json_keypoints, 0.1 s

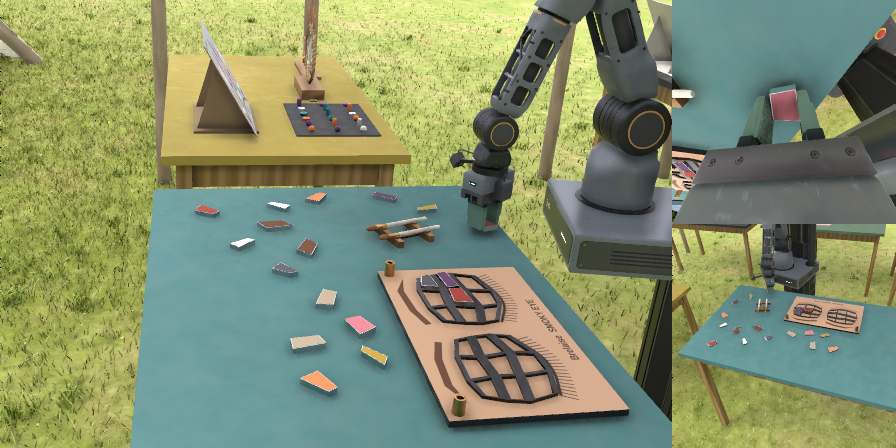R 332 74 826, 0 0 -100, -71 -70 0, 32. Base. Camera 558 1566 1441, 4 -92 -40, -100 -7 5
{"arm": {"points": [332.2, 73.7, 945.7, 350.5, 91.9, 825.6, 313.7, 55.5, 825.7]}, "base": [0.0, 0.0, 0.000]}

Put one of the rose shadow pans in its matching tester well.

{"arm": {"points": [333.2, 81.8, 967.5, 339.8, 89.3, 847.5, 326.4, 74.1, 847.5]}}
